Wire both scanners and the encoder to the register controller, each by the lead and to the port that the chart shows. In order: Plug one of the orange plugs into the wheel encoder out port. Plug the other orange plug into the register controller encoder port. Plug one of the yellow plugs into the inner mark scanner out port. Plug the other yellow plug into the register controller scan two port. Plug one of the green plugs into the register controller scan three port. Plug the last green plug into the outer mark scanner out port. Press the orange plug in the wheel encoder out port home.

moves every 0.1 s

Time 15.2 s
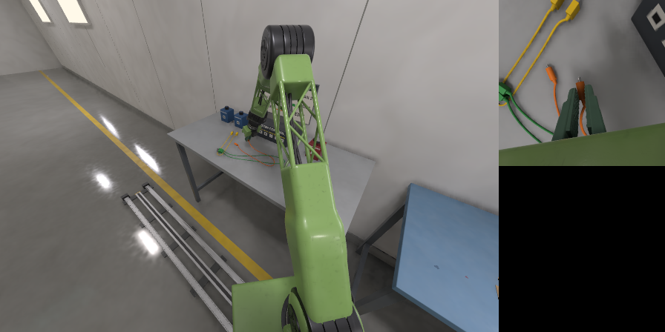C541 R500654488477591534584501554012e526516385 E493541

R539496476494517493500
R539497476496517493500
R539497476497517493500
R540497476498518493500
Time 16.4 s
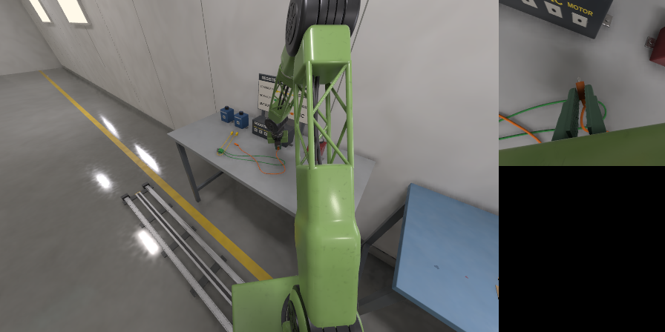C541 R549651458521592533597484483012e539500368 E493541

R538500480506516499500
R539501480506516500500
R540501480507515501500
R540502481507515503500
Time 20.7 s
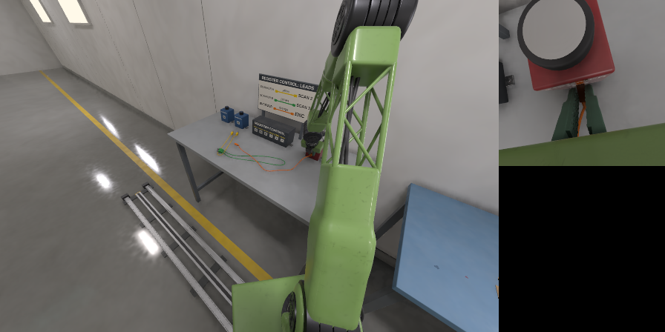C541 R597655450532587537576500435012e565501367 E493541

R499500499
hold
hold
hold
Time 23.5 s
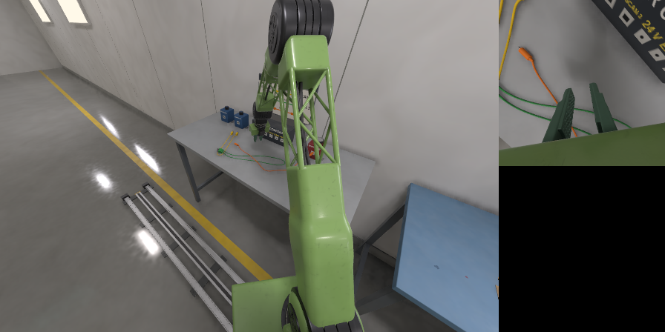C541 R513646476493595531593495537027e529505374 E493541

R455503517502482506500
R456503518504482507500
R457503518505482507500
R457504518506482507500
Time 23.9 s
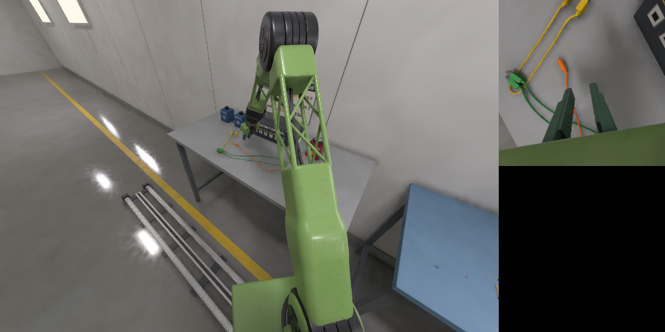C541 R494648484476592532580500560027e524511379 E493541

R457506518507483507500
R462507516507485506500
R472509512505488505500
R483508507504492503500
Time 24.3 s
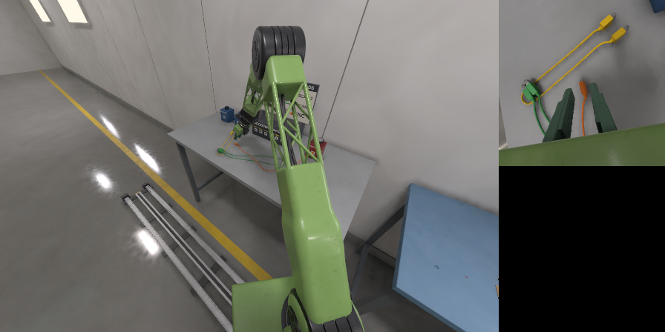C541 R479651490463587533567500575027e520517385 E493541

R493505503
hold
hold
hold
hold
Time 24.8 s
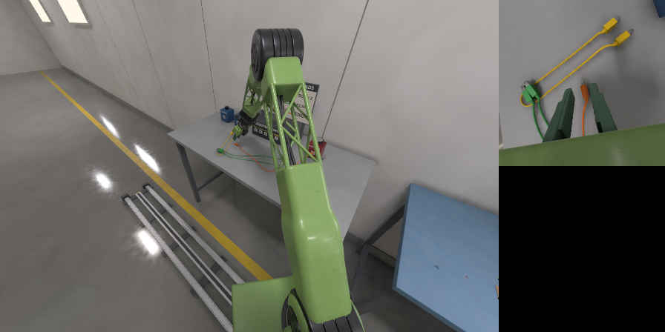C541 R478652491462586534566499575027e519518386 E493541

hold
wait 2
R501513499500499500500
R501525498
R501526500
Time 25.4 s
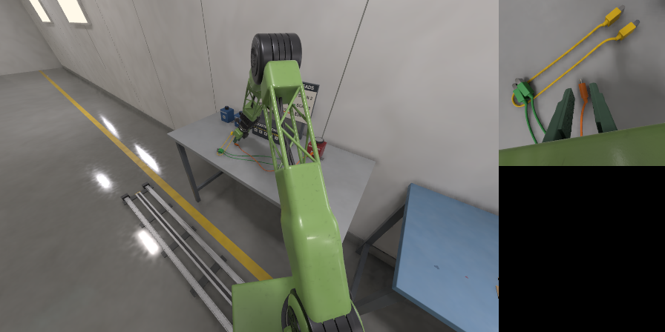C541 R478658490462586533565500576027e519521388 E493541

R500517500500499501500
R500511500
R500509500500500500500
R500506500
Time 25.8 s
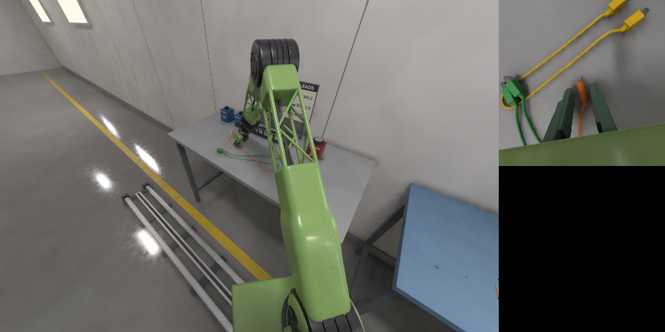C541 R478663490461586533564500576027e519524391 E493541

R500504500
hold
hold
R500500500500500500473
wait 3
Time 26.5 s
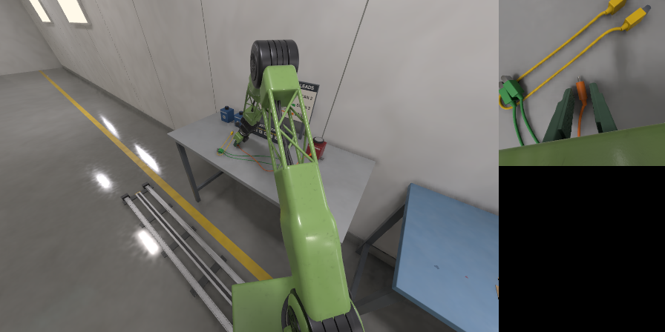C541 R478664490461586533564500576027e519525392 E493541

hold
hold
hold
hold
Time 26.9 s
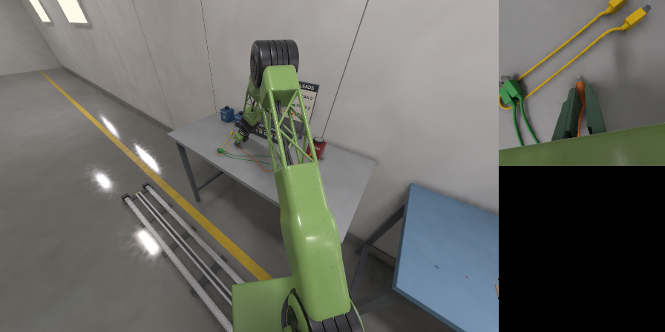C541 R478664490461586533564500576013e519525392 E493541

hold
hold
R500493500
R501485500499501500500
R504481499498504500500
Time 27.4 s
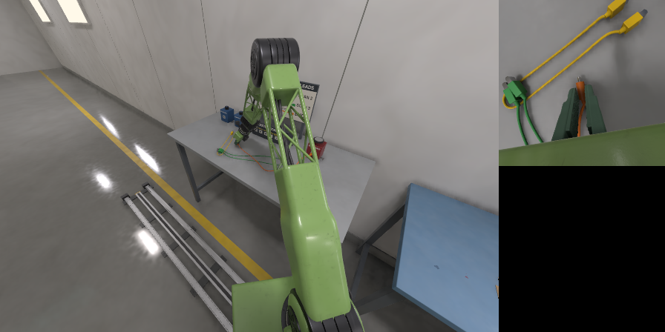C541 R478662490461586533565500576012e519523390 E493541

R509483498496509499500
R515486496493513499500
R520489495492515498500
R524492495492517498500
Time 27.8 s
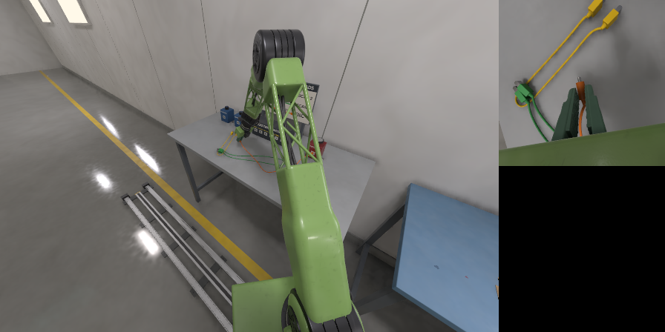C541 R484655489468589532577505564012e521518386 E493541

R524493494493517497500
R525495494494517496500
R525497495494518496500
R525496495495518497500
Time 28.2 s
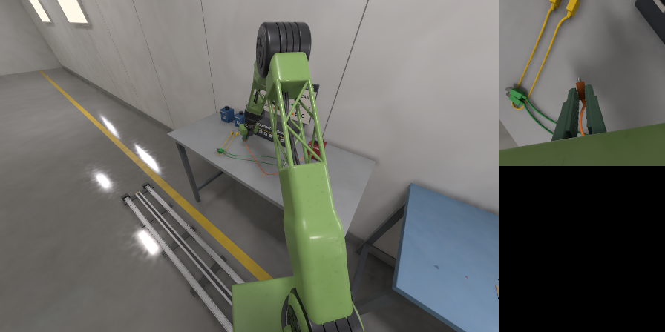C541 R495652486480593530591507541012e523515384 E493541

R525497495496518496500
R525498496497518496500
R524499496498519496500
R525499496499519496500
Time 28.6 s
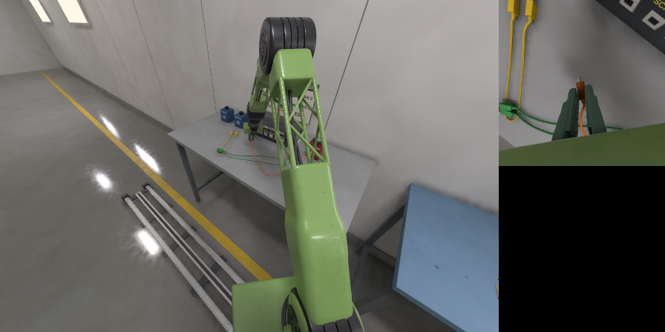C541 R506651484492595529599503516012e524513382 E493541

R525499496500518495500
R526499497501518496500
R525499498501519496500
R525500498502519496500
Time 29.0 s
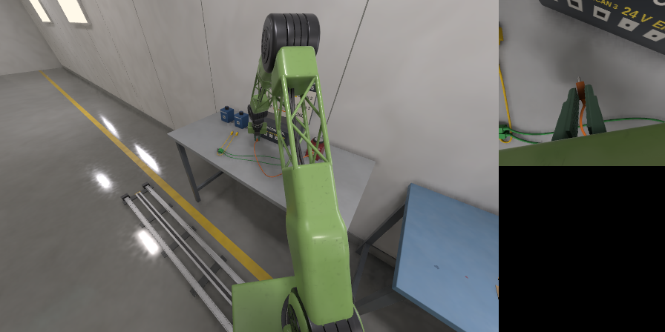C541 R516651483506595530599498489012e526511380 E493541

R525501499503518496500
R526500499505518497500
R526500500506518497500
R525501501506518497500
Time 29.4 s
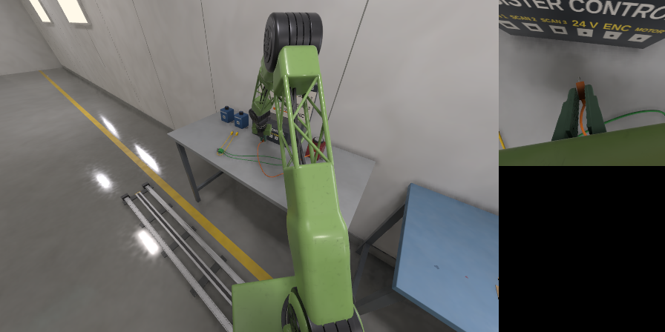C541 R527651482518593533593495463012e527511380 E493541

R525503503507517497500
R525504505508517498500
R524504506508516499500
R521505508506512499500
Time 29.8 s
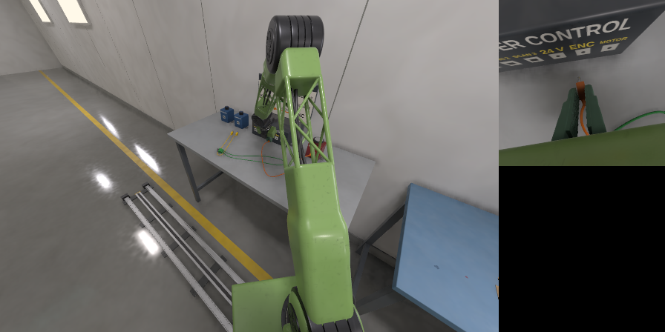C541 R538652484529588537581498441012e529512382 E493541

R517506509504508499500
R510505506502504500500
hold
R500499500501500500500
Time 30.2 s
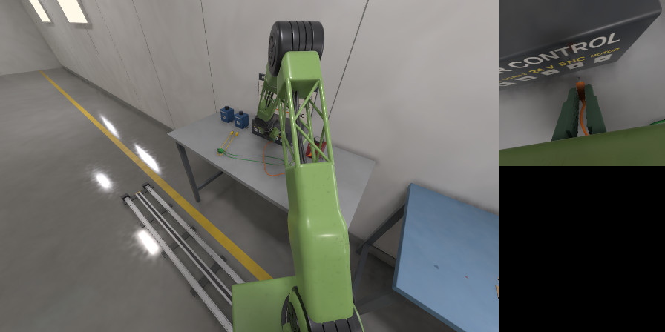C541 R543654486532587538576500435012e531515384 E493541

hold
hold
hold
R501500502
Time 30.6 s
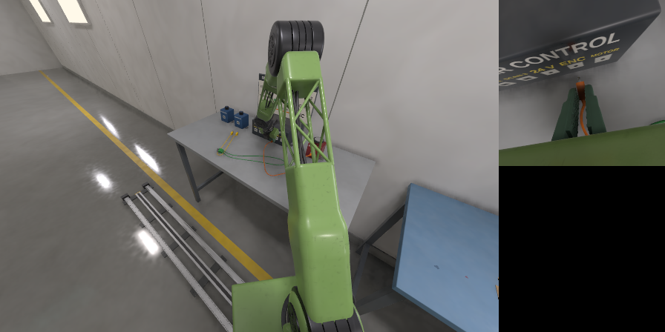C541 R543654487533587538576500435012e531515384 E493541

R502500504
R503500505
R504500505
R504500504
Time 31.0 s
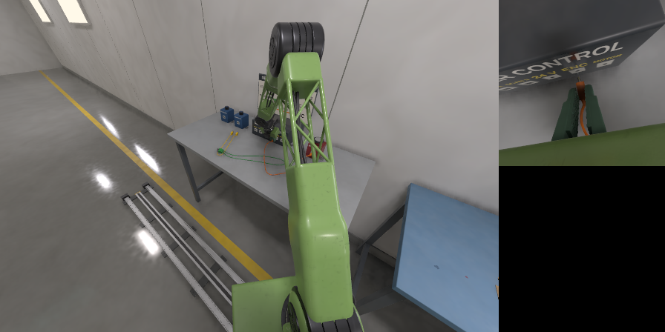C541 R544654489533587538576500435012e532515385 E493541

R504500504
R503500505
R504500505
R504500505
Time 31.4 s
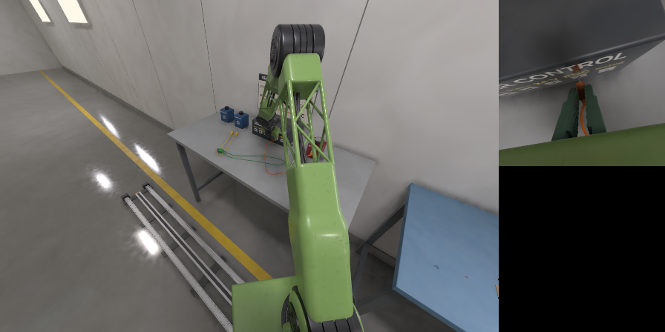C541 R546654490533587538576500435013e533516386 E493541

R504500504
R504500505
R505500506
R506500507
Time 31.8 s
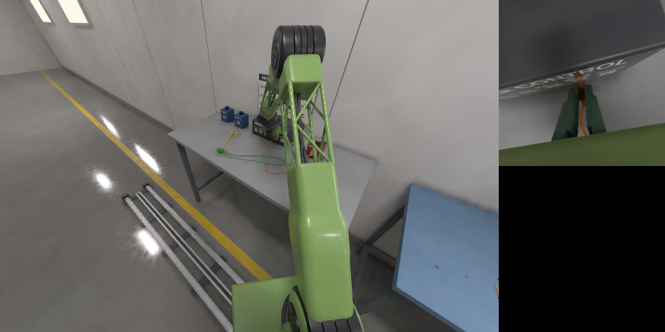C541 R547654492532587537576500435012e533517387 E493541

R506500508501500499500
R506500508
R506500508
R508500510
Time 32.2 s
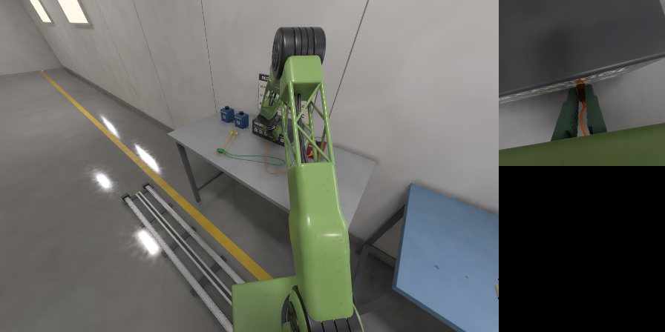C541 R548654493533587537576499435013e534518388 E493541

R508500510
R507500510
R500500501500500500500
R500500501501500500500
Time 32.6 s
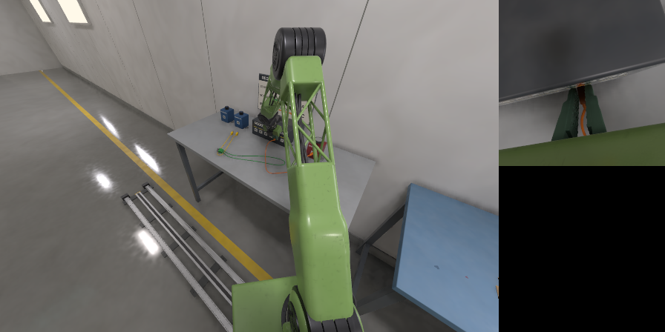C541 R548654493532587537576499435013e534518388 E493541

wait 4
R500500500500500500500
hold
hold
hold
R500500500500500500514
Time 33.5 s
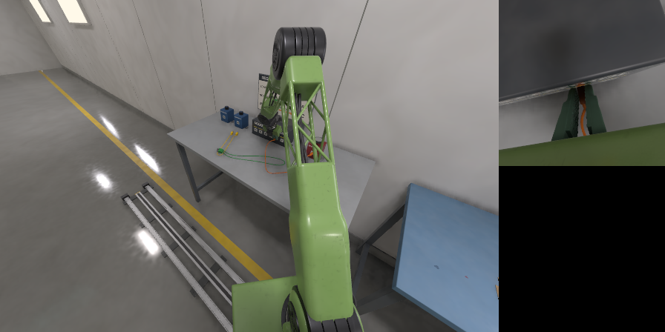C541 R548654493532587537576500435013e534518388 E493541

hold
hold
hold
hold
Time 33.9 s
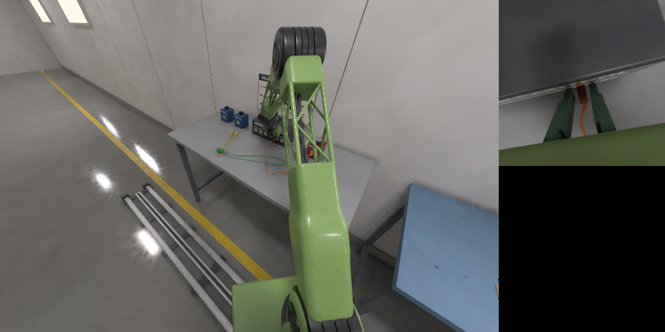C541 R548654493532587537576500435026e534518388 E493541

R497495499499497497500
R494488495497494493500
R491484492495491490500
R490485492494489488494
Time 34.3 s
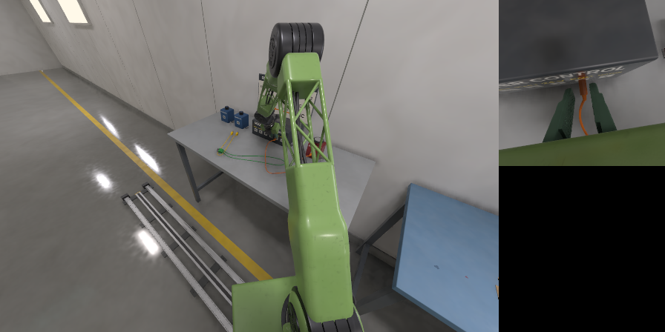C541 R545649491538585536581488443027e531516385 E493541

R487488494493488487500
R485490497494488487500
R484496501494488487500
R484502504495489487500
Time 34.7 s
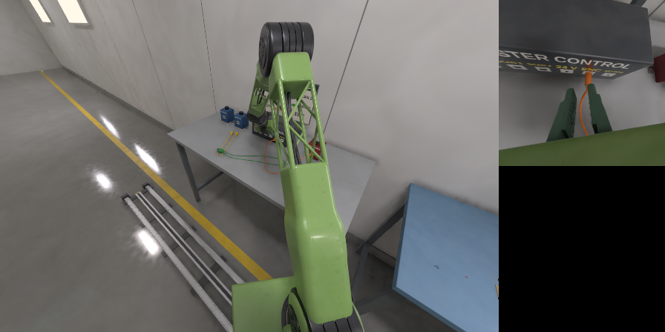C541 R539646490547581536586467461021e524515384 E493541

R487505506496491489500
R492505505498493492500
R497502503499496496500
hold
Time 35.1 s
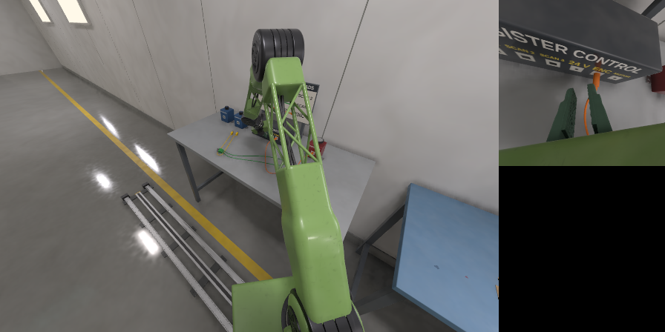C541 R536647492552577538585458469021e520519386 E493541

hold
hold
B502502500
B508508502
B518517505
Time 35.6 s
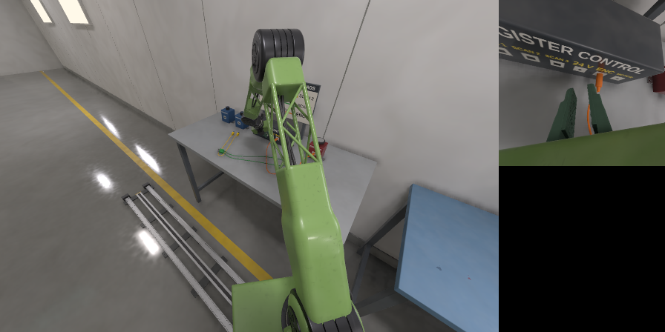C541 R536647492551577538585458469021e521519386 E493541

B528526508
B536533510
B542538512
B546541513
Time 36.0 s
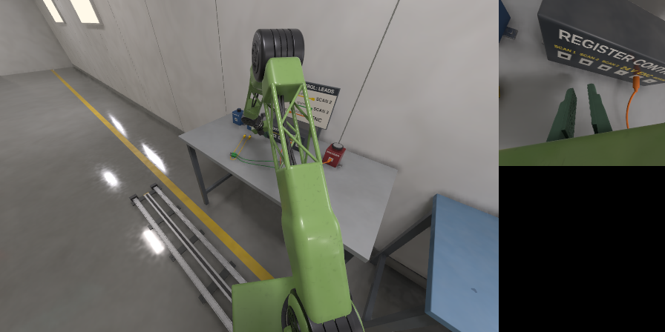C541 R536647492551577538585458469021e523518384 E493541

B548542513
B547541512
B543537511
B538532510
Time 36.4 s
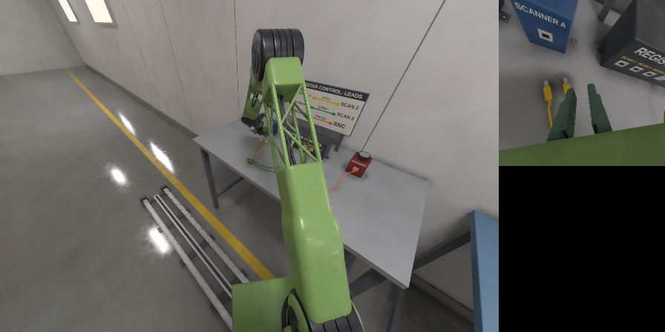C541 R536648492552577538585458469021e522519385 E493541

B530525508
B521517506
B510508503
hold
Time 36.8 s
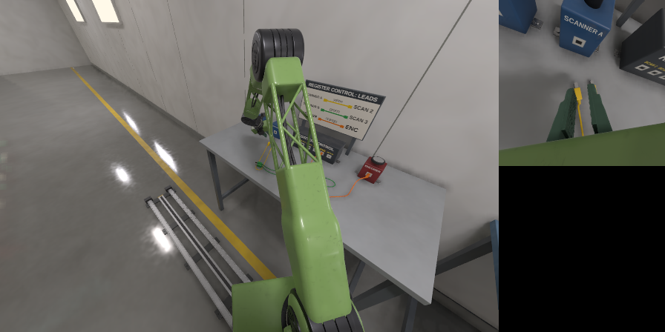C541 R536648492552577537585458469021e520519386 E493541

hold
hold
hold
hold
R499511500499500500500
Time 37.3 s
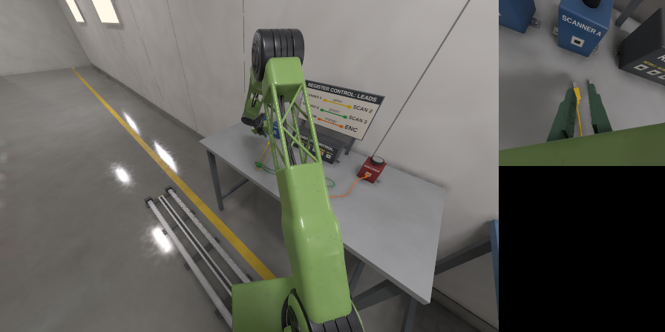C541 R536647492551577538585458469021e520519386 E493541

R499522500
R498528500498501500500
R498525499
R499519500
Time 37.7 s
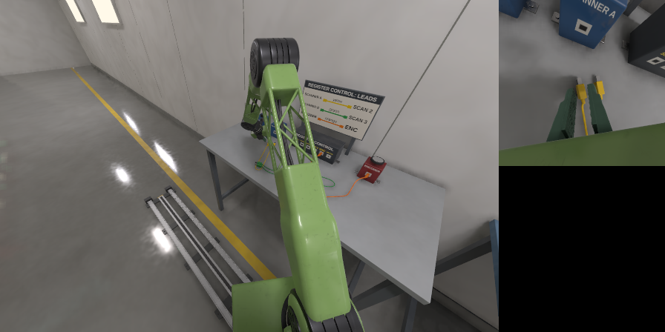C541 R535657492552578535585457469021e518524391 E493541

R500513500
R500508500
R500505500
R502502499
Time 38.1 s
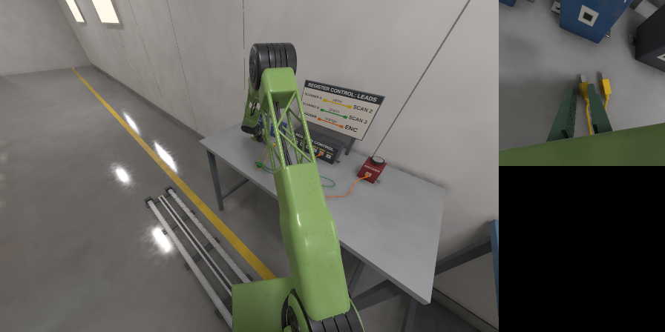C541 R535661492552578535585457469021e518527393 E493541

R505502498
R506502498
R506502498500500501500
R504503499500500503500
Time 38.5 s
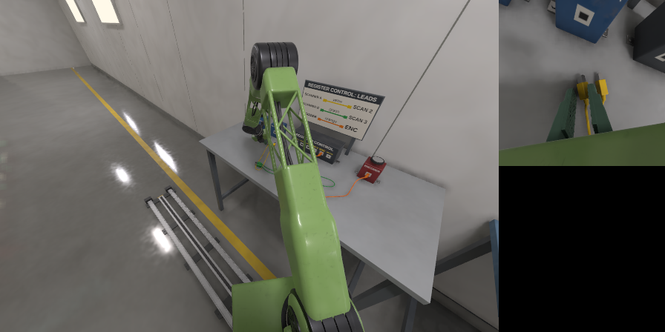C541 R537661491552578536585458469021e519526393 E493541

R503503499502500506493
R502503499504500511500
R502502499505500514500
R502503499505500516500
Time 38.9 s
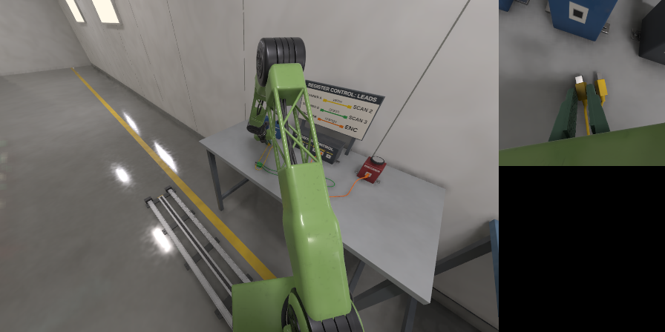C541 R538662491541582540590471467017e524523391 E493541

R501503500505500517500
R501502500506500518500
R500502500506500516500
R500503500503500510500
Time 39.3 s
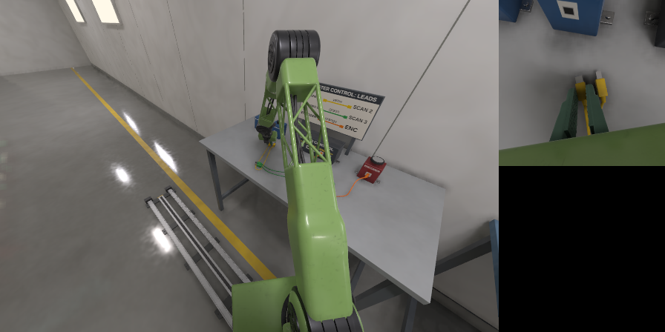C541 R538663491521586547594496466016e532519389 E493541

R500503500
R500503500500500501500
hold
hold
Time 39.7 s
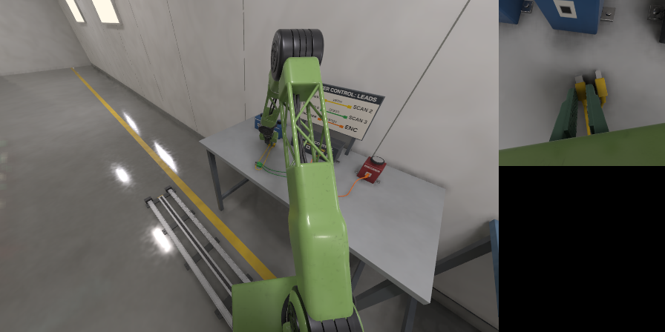C541 R538663491518586548594500466016e533519389 E493541

hold
R500502500500500500492
R500502500500500500492
R500502500500500500492
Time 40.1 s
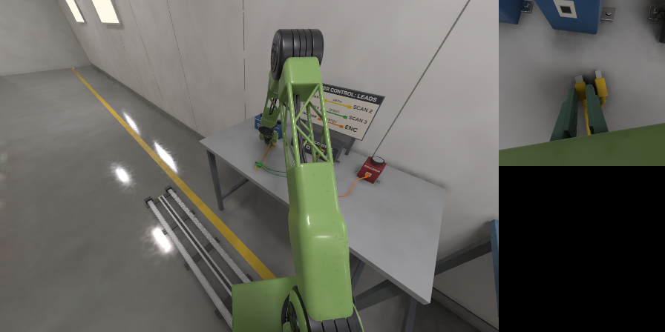C541 R538663491518586548594500466015e533519389 E493541

hold
hold
hold
R500494500
R500487501
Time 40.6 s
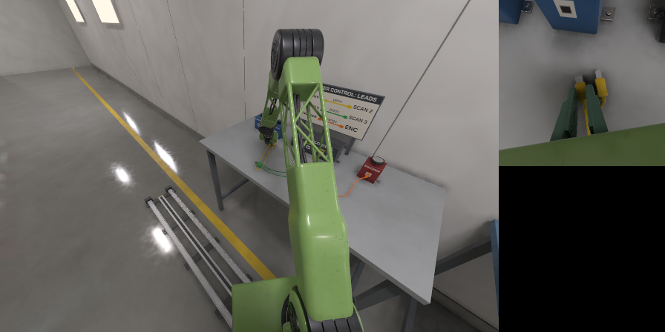C541 R538663491518586548594500466015e533518388 E493541

R501481501500504500500
R501481503500508500500
R501482509500512500500
R501484515500514500500
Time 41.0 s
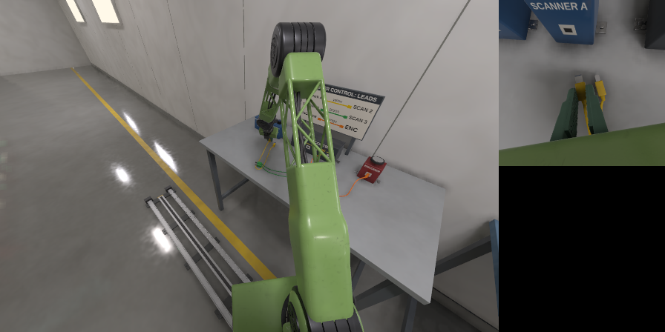C541 R538655493522586546590500456015e532515386 E493541

R500489520500515499500
R501494522500515499500
R503501523500515500500
R506504523500514500500
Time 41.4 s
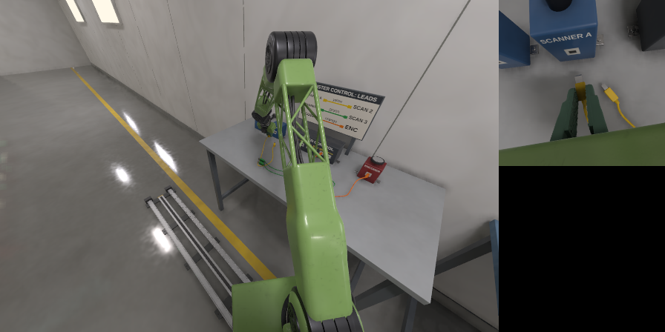C541 R539652501532586539578500437015e529521390 E493541

R507506519501511499500
R507505513501507499500
R504503506501503500500
R502501502
